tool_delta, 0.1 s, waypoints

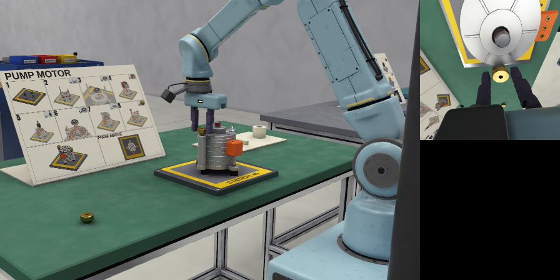R -28 244 1197, 0 100 0, 81 0 -58, 33. Camera 382, 1 23 97, 100 -2 0

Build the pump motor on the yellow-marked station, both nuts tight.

R493502500500500444501
